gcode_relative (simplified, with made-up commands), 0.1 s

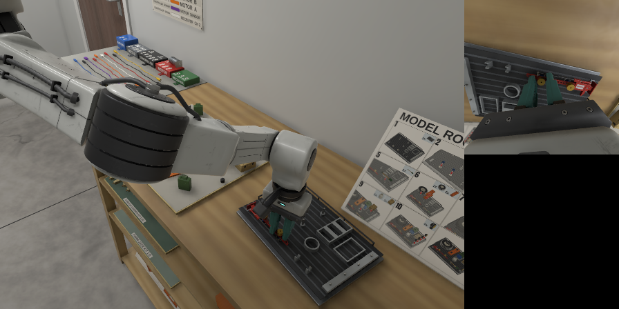R 703 -377 53, 0 0 -100, -25 97 0, 22. Base. Camera 270 -661 649, 55 58 -60, 74 -67 3

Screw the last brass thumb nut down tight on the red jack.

G91 G1 X0.3 Y0.7 Z-0.2 A0.1 B-0.4 C12.4 S21.5
